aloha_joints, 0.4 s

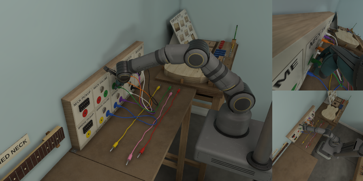R joints -21 39 -12 78 142 -54 -46, 626 12 157, 47 7 -88, -2 -100 -9, 3, tips 14 27 91, 15 47 93, 6 38 52. Torso joints 587. Base. Camera 76 902 797, 38 -76 -53, -90 -43 -2
[-0.360, 0.677, -0.209, 1.363, 2.474, -0.936, -0.795, 0.03, 0.014, 0.027, 0.091, 0.015, 0.047, 0.093, 0.006, 0.038, 0.052, 0.587, 0.000, 0.000, 0.000]

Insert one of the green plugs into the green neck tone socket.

[-0.337, 0.734, -0.194, 1.272, 2.489, -0.958, -0.825, 0.00, 0.018, 0.052, 0.074, 0.021, 0.023, 0.072, 0.006, 0.038, 0.052, 0.587, 0.000, 0.000, 0.000]
